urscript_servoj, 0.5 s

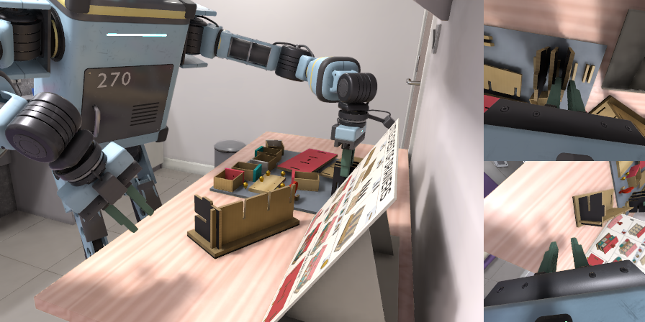R joints 91 57 -78 91 -72 64 -149, 529 -251 125, 5 57 -82, 8 81 58, 26. L joints 97 35 -80 65 78 -86 -136, 614 292 94, 0 0 -100, 24 -97 0, 13. Torso joints 444. Base. Camera 1037 -539 426, -65 68 -33, 72 70 3
servoj([1.5926, 0.9900, -1.3661, 1.5865, -1.2486, 1.1145, -2.6071]) # right
rq_move(194) # right
servoj([1.6983, 0.6062, -1.4018, 1.1368, 1.3657, -1.4986, -2.3775]) # left
rq_move(224) # left
set_torso([0.444])
set_base([0.000, 0.000, 0.0000])

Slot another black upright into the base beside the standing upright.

rq_move(254) # left
set_base([0.000, 0.000, -0.0003])
